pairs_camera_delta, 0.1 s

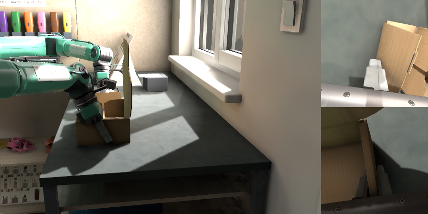R -162 93 973, 43 85 30, 18 25 -95, 11. L -231 -11 1292, 7 99 -12, 17 -13 -98, 0. Base. Camera 394, 1 -96 -29

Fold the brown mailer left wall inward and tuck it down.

R: position x=+2 y=+13 z=+4 rotation rx=-0.6 ry=+0.7 rz=-1.8 grip=-1 | L: position x=+2 y=-16 z=-16 rotation rx=-0.1 ry=+0.1 rz=+0.0 | base forward=+0 left=+0 turn_left=+0.0
